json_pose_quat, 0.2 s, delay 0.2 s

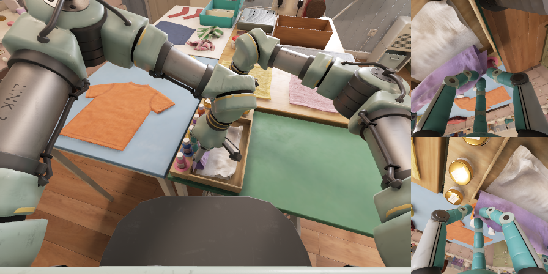R 609 -49 109, 13 32 -94, -95 30 -3, 11, tips 0 -24 147, 8 3 146, -9 3 146. L 401 21 112, 10 33 -94, -96 29 0, 11, tips 0 24 146, 9 -5 147, -7 -1 145. Base. Head 0 52. Camera 103 -1 554, 62 0 -79, 0 -100 0
{"right": {"position": [0.609, -0.049, 0.109], "rotation": [0.149, -0.584, 0.793, 0.090], "gripper": 0.011, "thumb": [0.000, -0.024, 0.147], "index": [0.008, 0.003, 0.146], "middle": [-0.009, 0.003, 0.146]}, "left": {"position": [0.401, 0.021, 0.112], "rotation": [0.140, -0.586, 0.791, 0.104], "gripper": 0.011, "thumb": [0.000, 0.024, 0.146], "index": [0.009, -0.005, 0.147], "middle": [-0.007, -0.001, 0.145]}, "base": [0.000, 0.000, 0.000], "head": [0.001, 0.900]}

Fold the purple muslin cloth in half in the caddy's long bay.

{"right": {"position": [0.608, -0.051, 0.105], "gripper": 0.000, "index": [0.004, 0.002, 0.144], "middle": [-0.003, 0.002, 0.144]}, "left": {"position": [0.401, 0.020, 0.106], "rotation": [0.139, -0.586, 0.792, 0.105], "gripper": 0.000, "thumb": [0.000, 0.024, 0.147], "index": [0.003, -0.002, 0.144], "middle": [-0.004, -0.002, 0.144]}}
